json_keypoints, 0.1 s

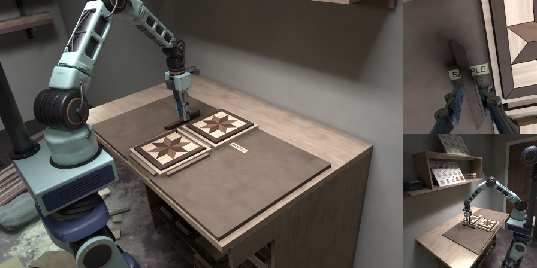R 533 195 54, 0 -1 -100, 6 -100 1, 30. Base. Camera -188 -957 736, 49 71 -50, 78 -61 -10
{"arm": {"points": [533.2, 196.9, 174.0, 531.3, 220.3, 53.7, 534.2, 170.4, 54.3]}, "base": [0.0, 0.0, 0.000]}

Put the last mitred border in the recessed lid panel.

{"arm": {"points": [533.0, 196.8, 170.0, 531.3, 220.3, 49.7, 534.2, 170.4, 50.3]}, "base": [-0.1, 0.0, 0.000]}
